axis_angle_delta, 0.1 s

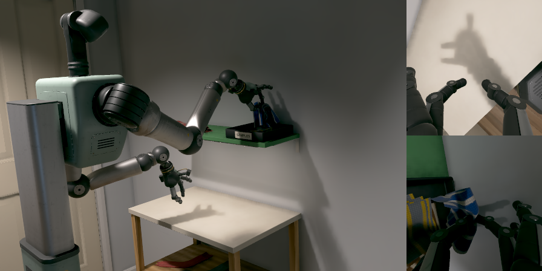R 847 -86 494, 86 1 -52, 52 3 86, 0, tips 0 -9 144, 23 78 145, 0 8 145, -23 78 145. L 551 151 98, 40 0 -92, -79 -51 -34, 28, tips 0 23 145, 23 -102 129, 0 -22 146, -23 -103 129. Base. Camera -576 -1282 701, 66 73 -18, 74 -67 -6

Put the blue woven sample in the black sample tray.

right position: -0.3 0.0 -0.5; rotation: -0.04 1.00 0.01 0.8; thumb: 0.0 1.9 -0.9; index: 0.0 0.1 0.0; middle: 0.0 -2.7 -1.6; ring: 0.0 0.0 0.0
left position: 0.0 0.0 0.0; gripper: 2.8; thumb: 0.0 0.0 -0.1; index: 0.0 0.0 0.0; middle: 0.0 -0.1 0.0; ring: 0.0 0.1 0.0
base: 0.0 0.0 0.0
